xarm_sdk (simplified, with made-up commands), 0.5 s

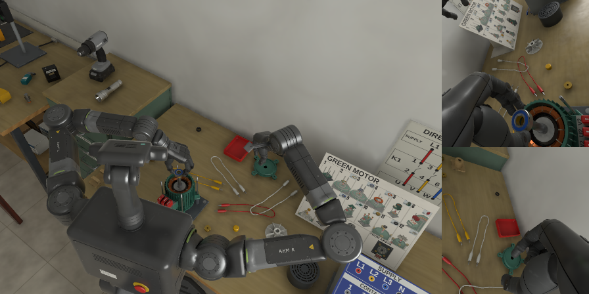R 419 -249 352, 0 -1 -100, 82 57 0, 16, tips 15 25 125, 16 69 126, 7 43 74, -10 41 66, -21 39 60. L 342 15 239, 0 -2 -100, -26 97 -2, 29, tips 15 -20 124, 23 -64 125, 7 -64 125, -10 -42 57, -22 -41 52. Base. Camera -330 -319 1225, 64 18 -75, 32 -94 5
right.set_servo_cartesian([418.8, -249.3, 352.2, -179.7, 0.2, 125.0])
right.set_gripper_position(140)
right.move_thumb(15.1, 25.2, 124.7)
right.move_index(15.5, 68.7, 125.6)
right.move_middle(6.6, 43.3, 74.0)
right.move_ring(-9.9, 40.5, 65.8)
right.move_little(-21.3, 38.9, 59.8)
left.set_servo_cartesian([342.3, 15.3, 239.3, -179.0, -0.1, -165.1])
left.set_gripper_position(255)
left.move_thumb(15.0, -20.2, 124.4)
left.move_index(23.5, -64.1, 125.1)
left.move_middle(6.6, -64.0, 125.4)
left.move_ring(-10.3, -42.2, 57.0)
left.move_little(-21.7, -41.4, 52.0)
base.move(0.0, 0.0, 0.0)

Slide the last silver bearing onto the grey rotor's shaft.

right.set_servo_cartesian([418.7, -249.3, 352.1, -179.7, 0.3, 125.0])
right.set_gripper_position(141)
right.move_thumb(15.2, 25.2, 124.7)
right.move_index(15.5, 68.4, 125.6)
right.move_middle(6.5, 43.3, 73.9)
right.move_ring(-9.7, 40.2, 65.3)
right.move_little(-21.0, 38.8, 59.8)
left.set_servo_cartesian([341.9, 15.5, 226.6, -179.0, -0.1, -165.1])
left.set_gripper_position(124)
left.move_thumb(16.0, -28.3, 123.1)
left.move_index(22.7, -59.3, 123.7)
left.move_middle(6.5, -61.3, 124.5)
left.move_ring(-10.4, -42.4, 56.7)
left.move_little(-21.0, -40.5, 52.7)
